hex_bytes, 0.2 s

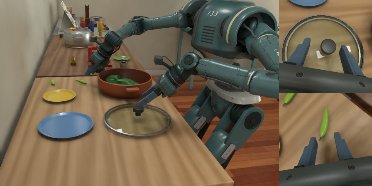R -216 404 1219, -53 82 21, 38 1 92, 35. L 35 371 853, -71 69 13, 18 0 98, 60. Base. Camera 466, 2 38 93, 100 -5 0

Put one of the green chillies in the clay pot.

8B17EC98C7F8786800AE7800800800800800800746800800800
